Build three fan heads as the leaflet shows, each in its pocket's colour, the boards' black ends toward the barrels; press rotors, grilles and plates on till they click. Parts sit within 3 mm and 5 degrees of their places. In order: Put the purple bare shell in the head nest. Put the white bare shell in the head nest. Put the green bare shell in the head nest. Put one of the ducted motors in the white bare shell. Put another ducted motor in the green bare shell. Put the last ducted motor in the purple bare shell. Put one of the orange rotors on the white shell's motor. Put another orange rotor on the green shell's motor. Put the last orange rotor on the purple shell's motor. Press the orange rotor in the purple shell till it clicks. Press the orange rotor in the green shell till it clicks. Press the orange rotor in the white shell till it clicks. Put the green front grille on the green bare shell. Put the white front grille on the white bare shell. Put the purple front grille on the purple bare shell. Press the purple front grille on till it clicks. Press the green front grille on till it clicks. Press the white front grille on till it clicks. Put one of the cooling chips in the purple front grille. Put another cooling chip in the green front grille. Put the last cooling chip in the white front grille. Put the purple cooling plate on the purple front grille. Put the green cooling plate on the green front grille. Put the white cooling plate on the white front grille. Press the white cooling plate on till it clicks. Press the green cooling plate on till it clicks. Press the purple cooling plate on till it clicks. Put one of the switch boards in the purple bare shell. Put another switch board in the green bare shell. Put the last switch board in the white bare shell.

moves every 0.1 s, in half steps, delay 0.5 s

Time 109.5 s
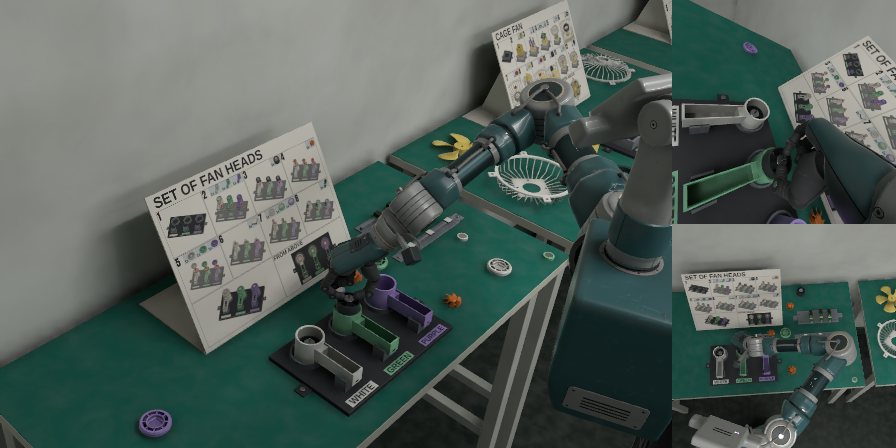C535 R522741534501600502400501492005t518531607i518560608m506544565r490542557l478542552e608663582

hold
hold
Ri500497499r500501500
Rt500501499i500499500
Rt500499500i500501500r500499500
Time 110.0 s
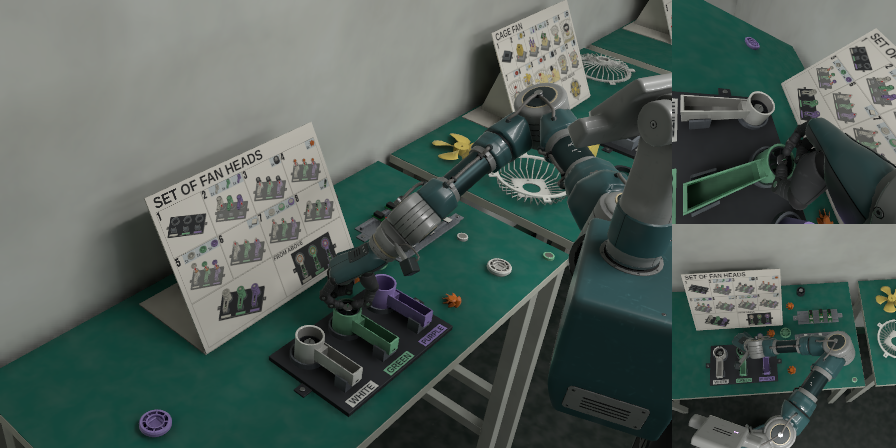C535 R522747534500600502400501492005t518531607i518560608m506544565r490542557l478542552e607665582

Rr500499500
Rt500497500i500502500
Rt500497501i500503500
Rt500495501i500506500
Rt500494501i499508500m500499505r500499504l500498504
Rt499494500i498507500m500500506l500499503
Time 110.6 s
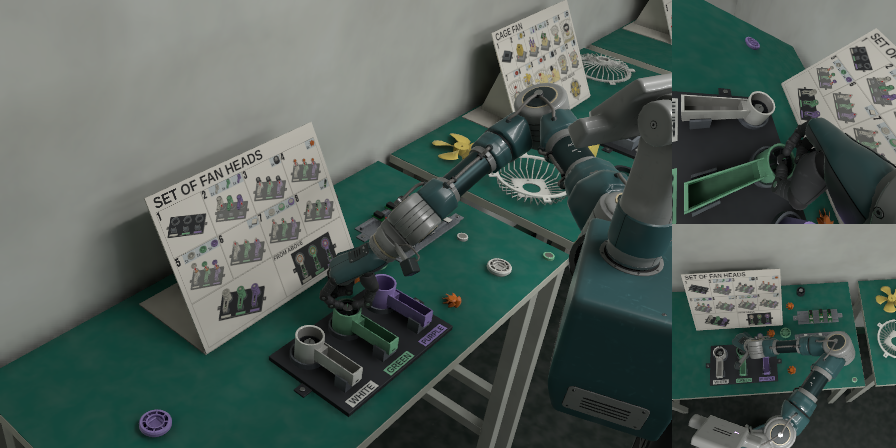C535 R522747534500600502400501492006t518531607i518560608m506544565r490541557l478542552e607665582

Rt499495500i498506501m500500506l501499505
Ri499504501m500500505r500500502l501499504
R501496499t499499500i499502501r500500505l501499504
R503486500t500504499i500496499m500500501r500500503l500500501
R510476507500502500500t501509497i502491497m500500497r500501499l500500498
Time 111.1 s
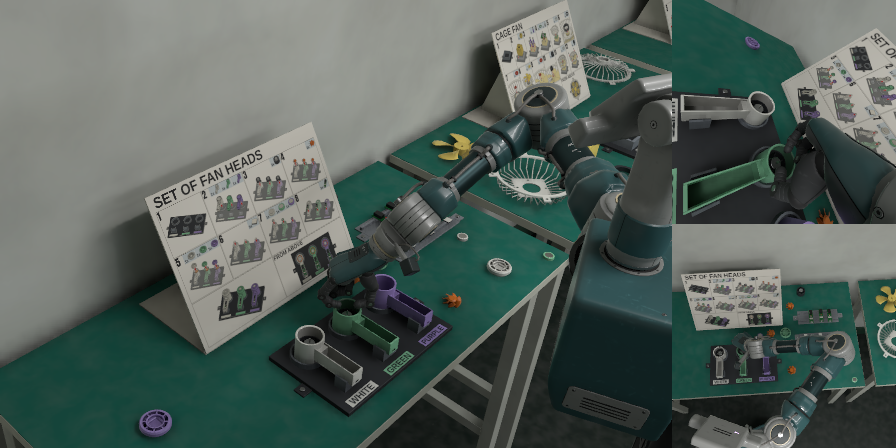C535 R522747534501600502400501492013t518526607i518566607m506543568r490540560l478540554e607665582

R518470518500504500500t501512496i502489495r500500497l501500497e545502506
R528472537500506500500t500498501i500502501m500500502r500500502l500500501e561508505
R534476554500506500500t500495502i499506503m500500502r500500502l500500502e574502503
R535478572500510500500m500500502r500500502
R534482585500512500500t500498501m500500501r500500501
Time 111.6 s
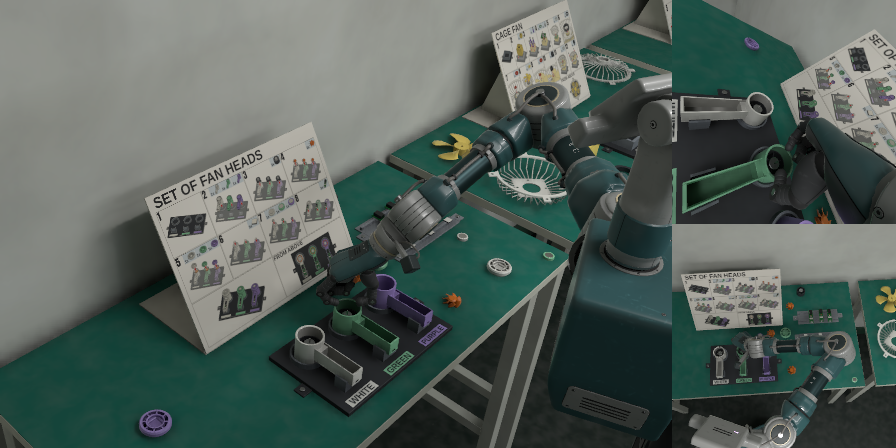C535 R522745535501600502400501492015t517526606i517567607m506543573r490540565l479539559e607664582

R531484596500514500500
R525486602500514500500
R518488606501514501500
R512490609501516501500
R505492608500516500500
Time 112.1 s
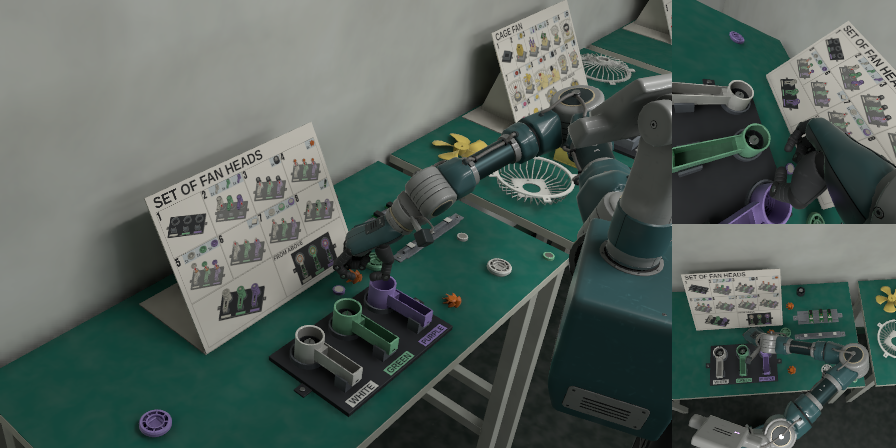C535 R530739548501600502400501499013t518527606i518567607m507543573r490540565l478539559e623665582

R500494607500516500500
R494494607500516500500
R488494607501516501500
R481496606501516501500e465486504
R475498603501516501500e453482507
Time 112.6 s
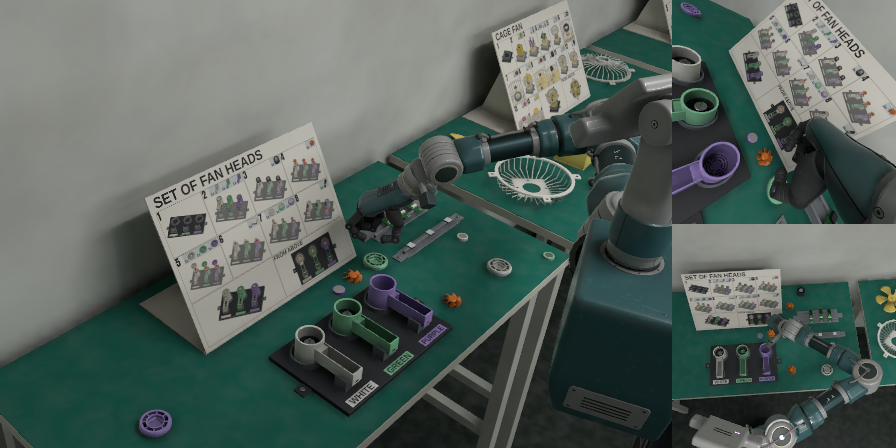C535 R535736575500600501401500512014t517526606i518567607m506543574r490540566l478539559e639669580

R468498602501516501500
R464504600500514500500
R457508599500514500500
R451514593501514501500
R449522582501514501500
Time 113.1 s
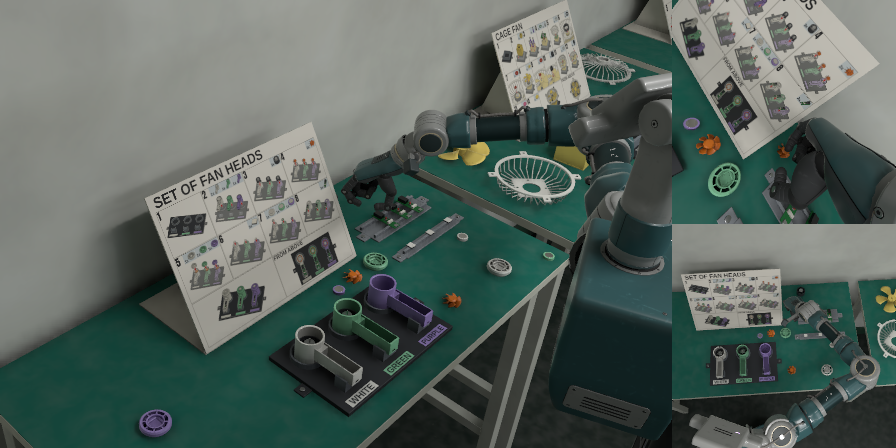C535 R533735601500600501403500524014t517526606i518567607m506543574r490540566l478539559e635668581

R447530569501512501500
R457536548501508501500
R469542528503506500500
R484538513
R494530503
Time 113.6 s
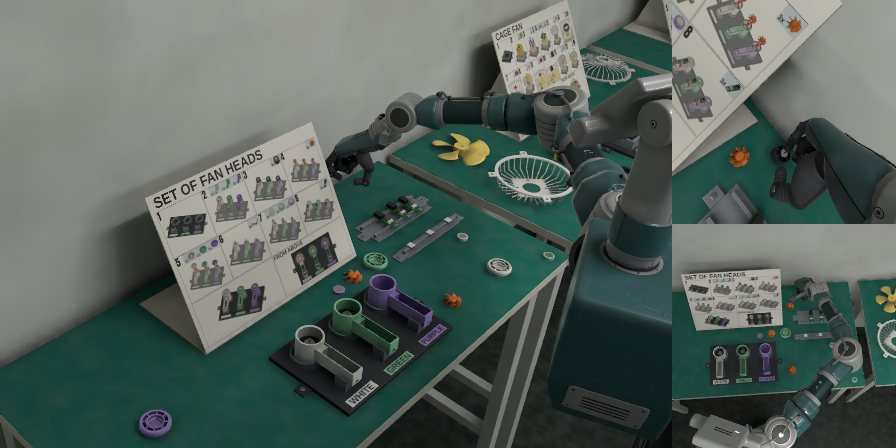C535 R522738630500600500407500538014t517526606i518567607m506543574r490540566l478539559e616666582

R500516497
hold
hold
hold
hold
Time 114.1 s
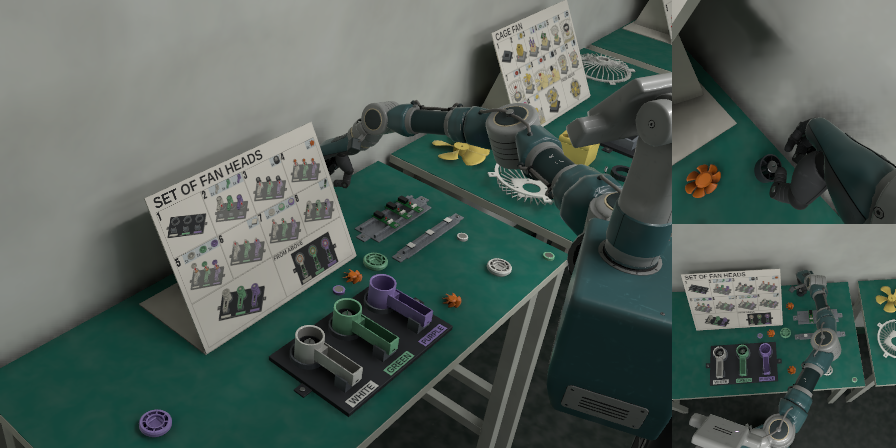C535 R513747640500600501410500543014t517526606i518567607m506543574r490540566l478539559e596675579

hold
R503494494
R504494493
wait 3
R501506496
R503514497500502497500
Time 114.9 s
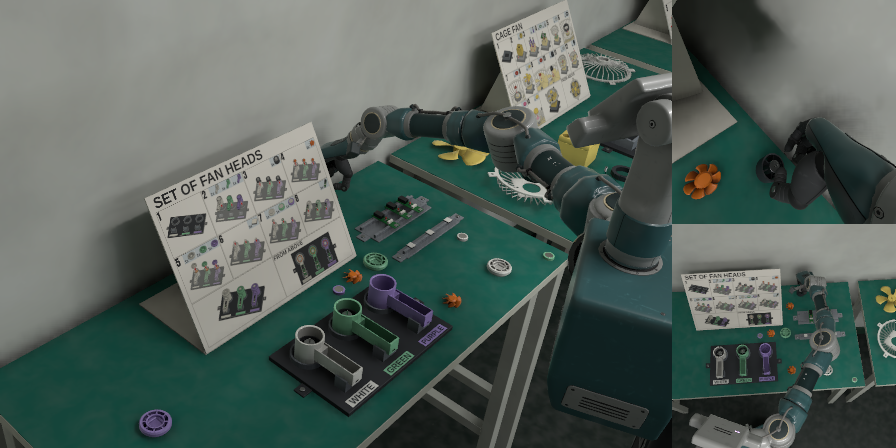C535 R513748640500600501410500543014t517526606i518567607m506543574r490540566l478539559e595676579

R504522496
R504524496
R504522496
R501514496
hold
hold
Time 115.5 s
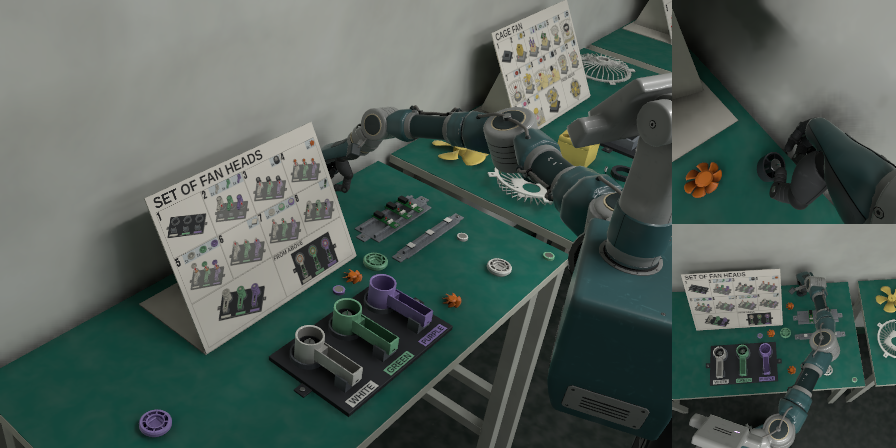C535 R513749640500600501410500543014t517526606i518567607m506543574r490540566l478539559e594677579

R503498494
hold
hold
hold
Rt500505500i500496500
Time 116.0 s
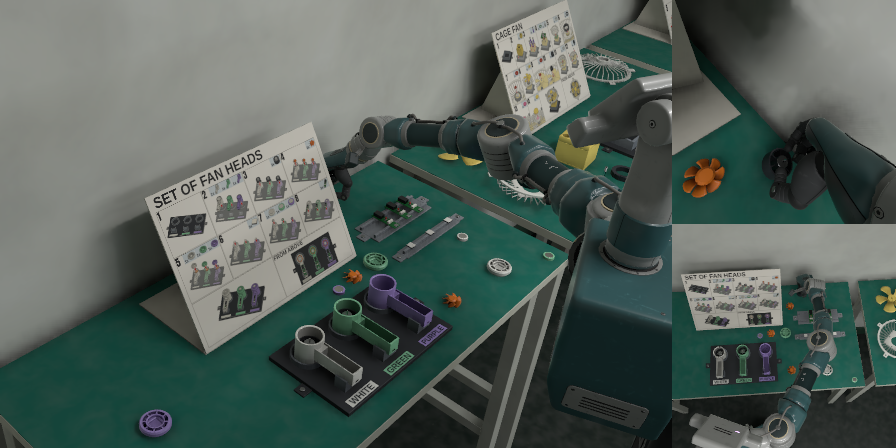C535 R513755640501600501410501543014t517526606i518567607m506543574r490540566l478539559e593680578

hold
Ri500495500
Rt500498500i501495500
Rt500496500i501495500
Rt500497500i501495500
Rt500501500i500499500
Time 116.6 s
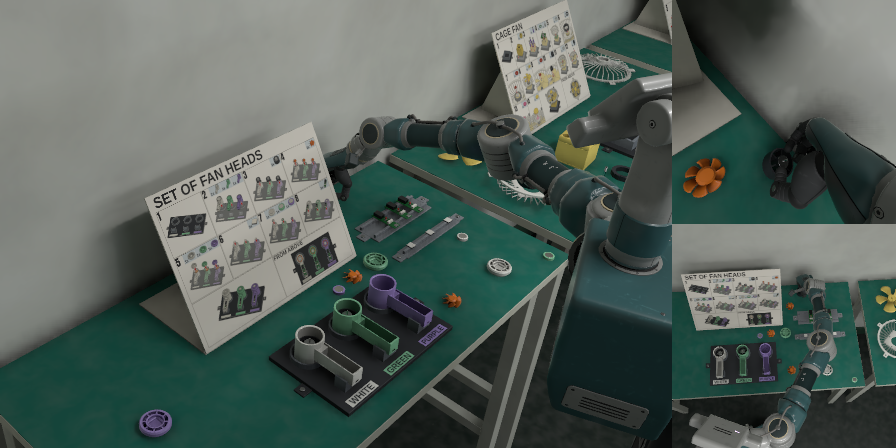C535 R513755640501600501410501543010t517529606i518565607m507543574r490540566l478539559e593680578

Rt500505499i500498499m500500498r500500498l501500499
Rt500506498i500498498m500500497r500500497l501500497
Ri500497498m500500497r500500497
R501494496i501495498m500500497r500500497l500500497
R501486496i501495498m500500497r500500497e492494500
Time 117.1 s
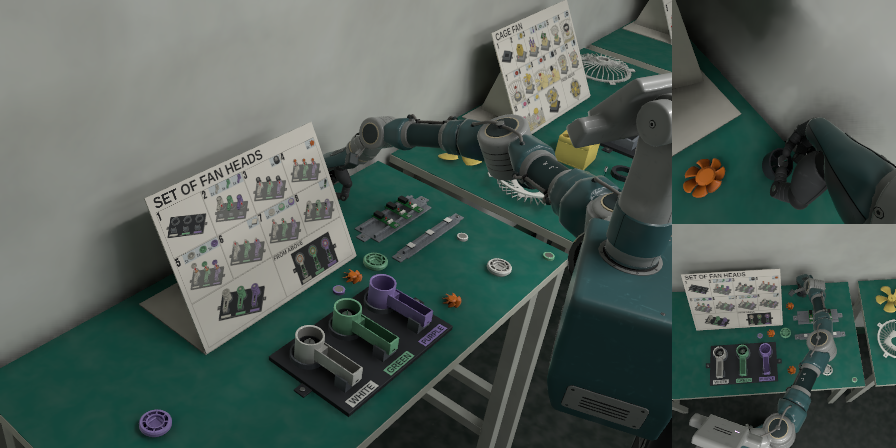C535 R513755640501600501410501543008t517527606i519559608m507543574r490540566l478539559e593680578

R504476493m500500497r500500497l500501498e501484504
R507466490t500501499m500500497l501501498e514476506
R516458482i501496498r500501499l500501499
R523454472m500501499r500502500
R531456458m500501501l500500501
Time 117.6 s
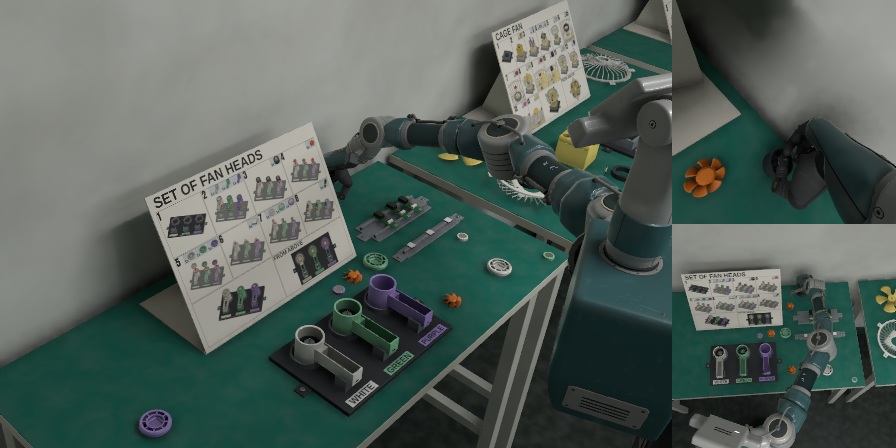C535 R513754640501600501410501543005t518531607i518560608m507543570r490540562l479539556e593680578

R538458445m500500501
R543462429i500496498
R546462418i500495498e590486506
R547464408m500500499r500500499l500500499e592502502
R547464403t499502498i501494497m500500498e588510498
